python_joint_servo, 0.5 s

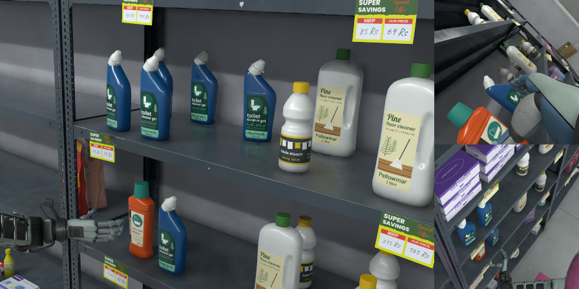R joints -14 -26 25 144 90 -72 33, 600 1 1106, 100 0 4, 0 -100 0, 81, tips 12 -20 98, 17 99 99, 3 99 100, -10 99 97, -24 96 79. Camera -222 -965 1676, 78 57 -27, 60 -80 5
arm.servo_j([-0.245, -0.451, 0.439, 2.512, 1.563, -1.255, 0.581])
arm.gripper.move(0.081)
arm.move_thumb(0.012, -0.020, 0.098)
arm.move_index(0.017, 0.099, 0.099)
arm.move_middle(0.003, 0.099, 0.100)
arm.move_ring(-0.010, 0.099, 0.097)
arm.move_little(-0.024, 0.096, 0.079)

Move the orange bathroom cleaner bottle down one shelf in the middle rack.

finish()
